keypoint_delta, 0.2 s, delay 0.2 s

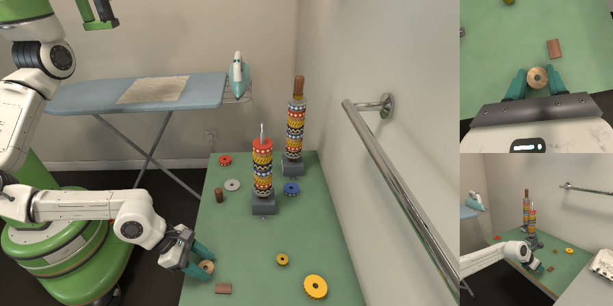R -119 620 325, 61 79 -9, -15 0 -99, 43. Base. Camera 640, -6 62 78, 100 9 0

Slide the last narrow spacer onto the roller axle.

R515419517498500494504500513 B500500500
